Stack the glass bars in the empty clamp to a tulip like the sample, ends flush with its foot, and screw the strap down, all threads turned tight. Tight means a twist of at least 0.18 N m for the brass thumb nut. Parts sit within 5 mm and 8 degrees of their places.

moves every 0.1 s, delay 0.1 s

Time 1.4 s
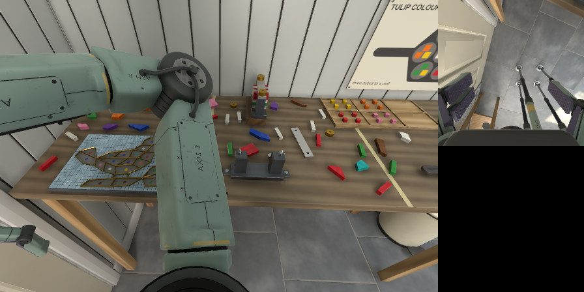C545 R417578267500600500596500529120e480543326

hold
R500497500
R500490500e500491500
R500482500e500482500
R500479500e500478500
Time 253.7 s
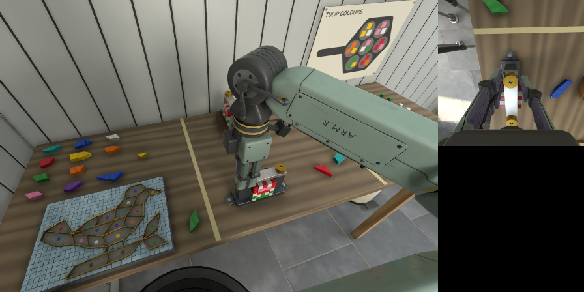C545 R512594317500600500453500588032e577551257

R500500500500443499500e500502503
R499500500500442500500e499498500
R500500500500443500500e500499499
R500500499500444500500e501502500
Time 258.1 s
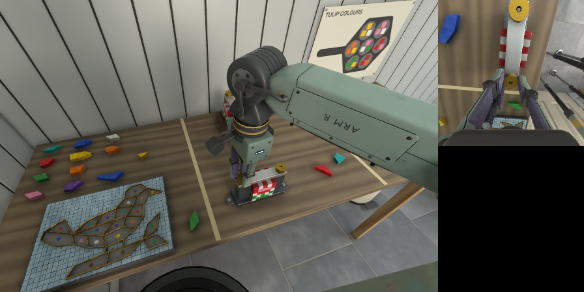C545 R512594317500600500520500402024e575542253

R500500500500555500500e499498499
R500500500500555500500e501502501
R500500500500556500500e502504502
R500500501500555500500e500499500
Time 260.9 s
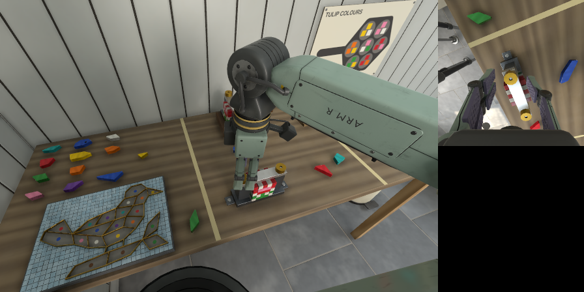C545 R512588317500600500505500600064e574541253

R500456500e497496510
R499456500e497499515
R500467500e497499512
R500479500e497496506
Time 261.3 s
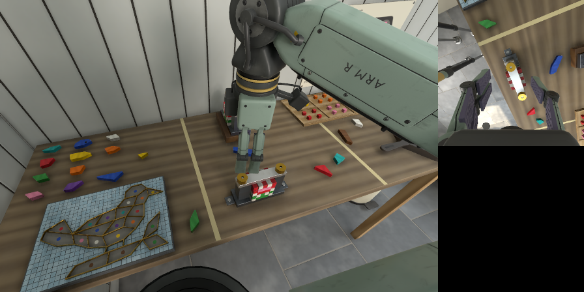C545 R512572317500600500505500600070e573540256

R500489500
hold
hold
hold
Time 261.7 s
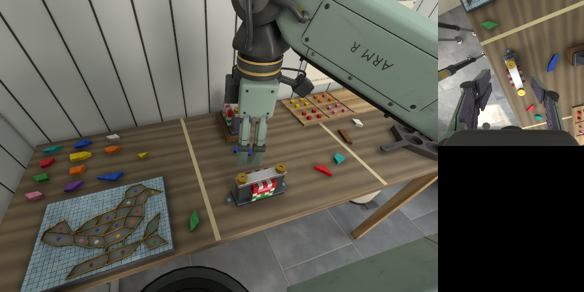C545 R512568317500600500505500600070e572539258

hold
hold
hold
hold
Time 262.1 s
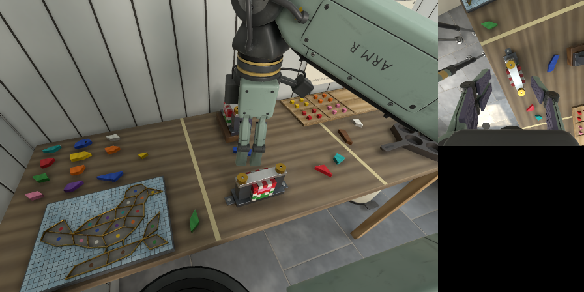C545 R512568317500600500505500600070e572539258

hold
hold
hold
hold
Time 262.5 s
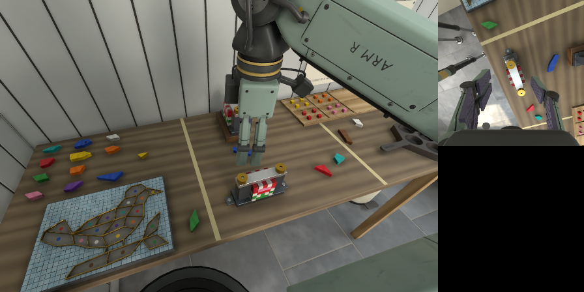C545 R512568317500600500505500600070e572539258

done
